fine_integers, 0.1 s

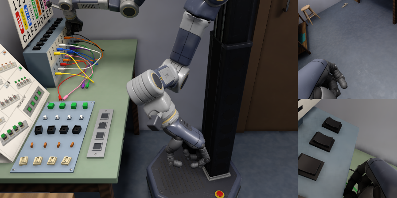R 537 -535 911, 23 5 -97, -38 -91 -14, 0, tips 16 36 105, 19 56 108, 7 45 63, -10 43 56, -22 42 51. L 260 538 955, 13 20 -97, 95 -29 7, 10, tips 18 -29 106, 18 -65 107, 6 -43 74, -10 -40 66, -22 -39 59. Base. Camera 445 1000 1531, -17 -79 -58, -97 23 -4
53703,-53462,91092,-29574,6198,-3314,0,1571,3564,10543,1858,5613,10768,677,4476,6267,-997,4334,5621,-2166,4190,5112,25987,53784,95543,-24413,-18191,-3450,976,1751,-2909,10589,1756,-6462,10745,648,-4308,7375,-982,-4047,6593,-2172,-3924,5915,0,0,0

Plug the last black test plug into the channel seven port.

54259,-53641,91238,-29519,6592,-3326,50,2141,6002,8864,2460,3211,8956,680,4479,6260,-1006,4340,5614,-2124,4188,5121,26020,53769,95541,-24414,-18191,-3437,1000,1755,-2901,10590,1747,-6435,10742,646,-4318,7396,-983,-4027,6559,-2123,-3914,5849,21,7,0
